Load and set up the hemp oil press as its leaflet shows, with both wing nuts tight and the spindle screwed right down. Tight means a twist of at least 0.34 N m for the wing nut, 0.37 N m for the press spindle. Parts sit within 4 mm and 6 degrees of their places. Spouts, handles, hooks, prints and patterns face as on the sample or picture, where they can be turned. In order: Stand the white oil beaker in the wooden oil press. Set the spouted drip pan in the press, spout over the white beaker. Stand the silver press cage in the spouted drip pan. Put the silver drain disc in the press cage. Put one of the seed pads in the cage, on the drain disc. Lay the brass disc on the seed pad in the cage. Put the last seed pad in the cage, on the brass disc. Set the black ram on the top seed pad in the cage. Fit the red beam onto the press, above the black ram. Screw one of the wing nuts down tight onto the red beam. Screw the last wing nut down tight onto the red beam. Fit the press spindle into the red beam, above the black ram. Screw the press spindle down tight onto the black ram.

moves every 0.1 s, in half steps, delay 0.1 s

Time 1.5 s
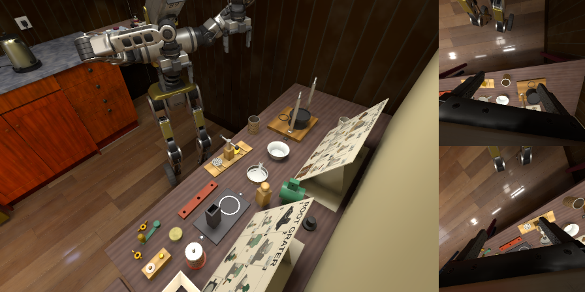C546 R453624459500600500588500547110e382580452 L519613522500600500588500547110e537572590

hold
B500500505
B500500516
B500500532
R502500501 B500500547
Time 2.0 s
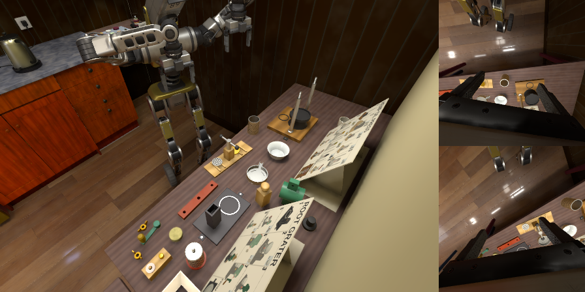C546 R456624460500600500587500550110e384580451 L520613525500600500587500550110e536572593

R503500503 L500500503 B500500558
L500500503 B500500564
B500500567
B500500567
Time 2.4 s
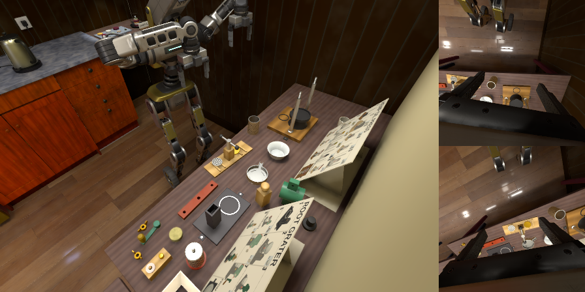C546 R473624467500600500576500565110e403580446 L524613544500600500576500565110e529572612

B500500562
B500500553
B500500540
R499500498 B500500525
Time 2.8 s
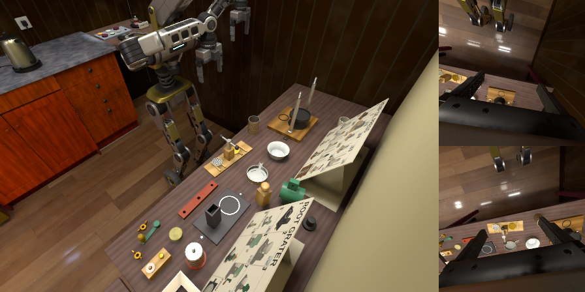C546 R487624477500600500565500576110e424580444 L524613560500600500565500576110e516572631

B501500510
R498500497 L501500497 B507500501
B518500499
B530500499
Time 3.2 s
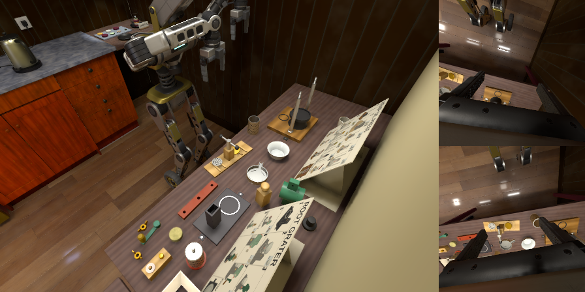C546 R492623479500600500561500579110e430580443 L525613564500600500561500579110e513572634

B542500500
B551500500
B557500500
B561500499
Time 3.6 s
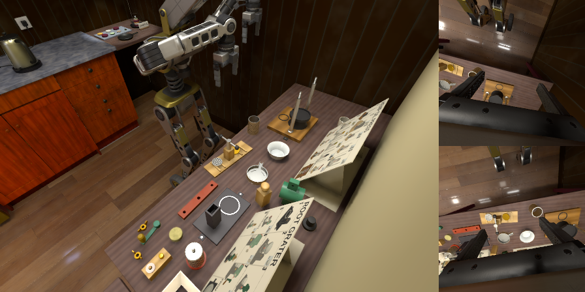C546 R507624466500600500561500579110e443580432 L541613551500600500561500579110e527572623

B562500499
B560500500
B555500500
B548500500
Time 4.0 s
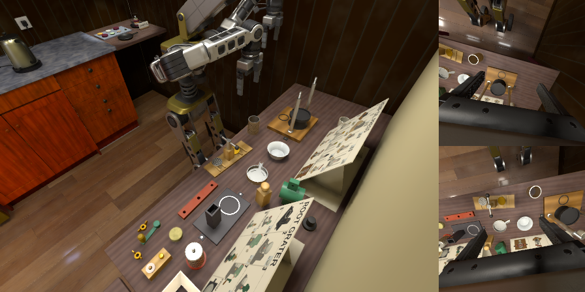C546 R529624449500600500561500579110e464580416 L563613534500600500561500579110e549572606

B539500499
B529500499
B516500500
B505500498
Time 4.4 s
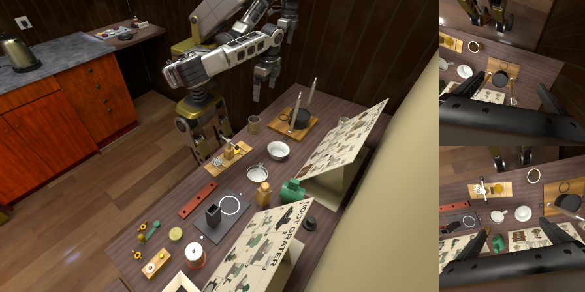C546 R542624439500600500561500579110e479580404 L576613524500600500561500579110e563572595

B499500489
B499500474
L501500497 B500500459
L501500494 B501500447
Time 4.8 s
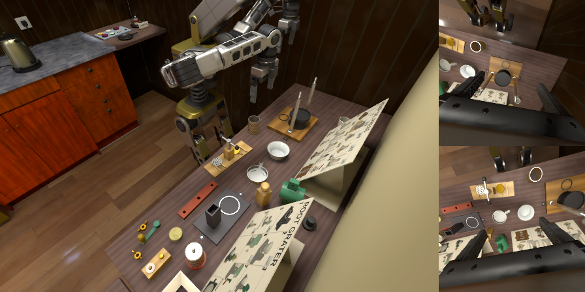C546 R537624436500600500566500576110e475580404 L576613519500600500566500575110e567572591

R499500498 B501500439
R497500500 B500500433
B500500431
B500500432
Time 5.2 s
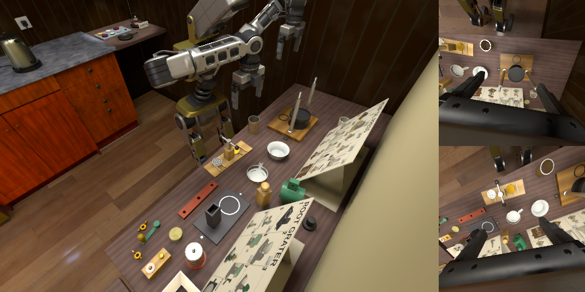C546 R521624425500600500579500561110e455580405 L574613499500600500579500561110e579572572

B500500437
B500500445
B500500456
B500500470
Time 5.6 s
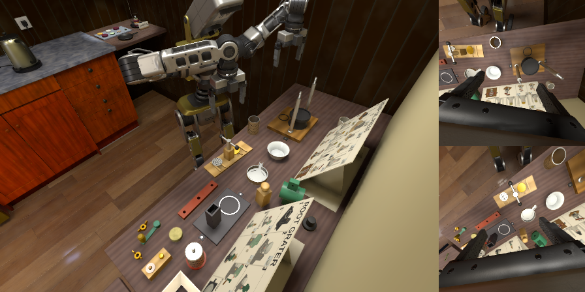C546 R503624418500600500589500546110e434580411 L570613481500600500589500546110e588572551

B500500485
R503500502 L501500503
hold
hold
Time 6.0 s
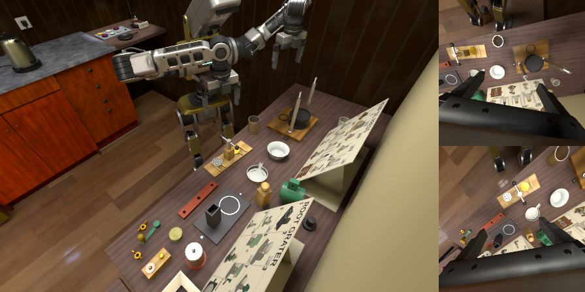C546 R499624417500600500591500542110e428580414 L568613477500600500591500542110e590572544

hold
hold
hold
L506498499497494501500
L517496497494484501500
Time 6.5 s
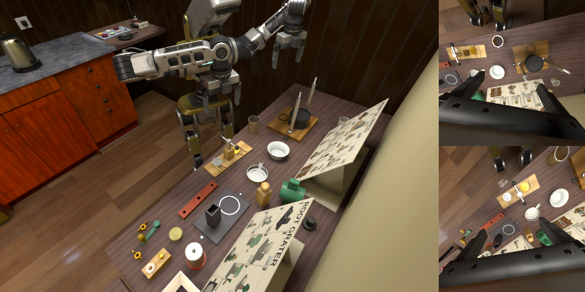C546 R499624417500600500591500542110e428580414 L568613477500600500591500543110e590572545

L528494494493476503500
L538492494492468502500e498506518
L547490495489458502500e497508527
L558488495485448505500e500516529
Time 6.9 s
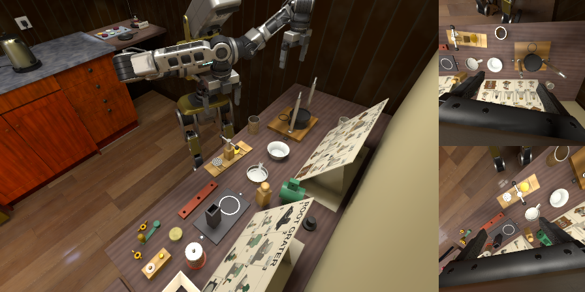C546 R499624417500600500591500542110e428580414 L575611476499600493579505561110e591574547

L570490498483440508500e504524531
L578492501482434510500e502528533
L586494504482430512500e504532531
L594500509481424514500e505536529
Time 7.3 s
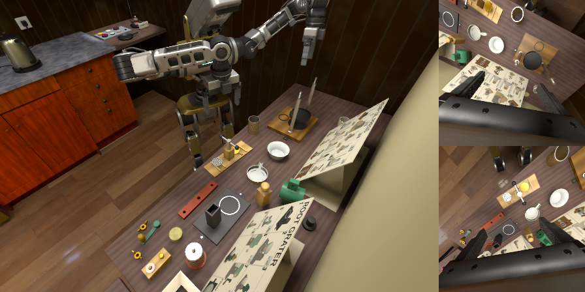C546 R499624417500600500591500542110e428580414 L589610476498598481548517586110e591579554

L600508515482420517500e505540529
L604516520484418521500e506544528
L604526523485416523500e508546520
L603536525485416526500e509548515
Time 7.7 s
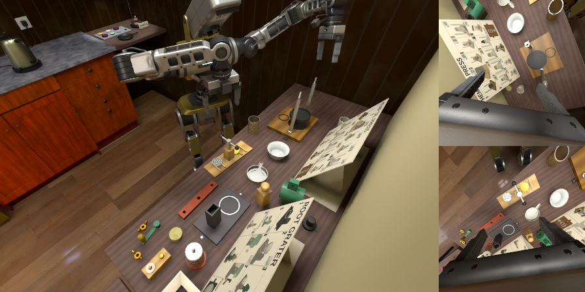C546 R499624417500600500591500542110e428580414 L611611479500595467488532594110e592588560

L601546525487416527500e511548509
L595556524491418528500e512550503
L587562521494422527500e513546494
L580566517495424526500e514546490
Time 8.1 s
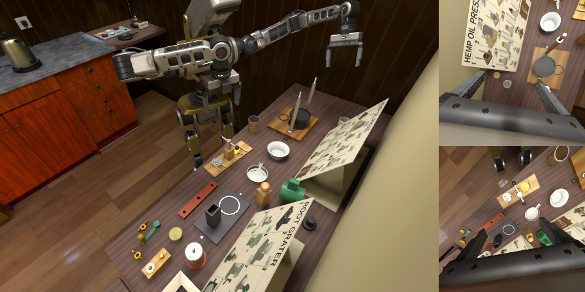C546 R499624418500600500591500542110e428579414 L633621484504591459428531563110e595599562

L572568514498428525500e515542484
L564566511499432523500e515532481
L557564508501436520500e513526480
L550558504501442517500e513522477
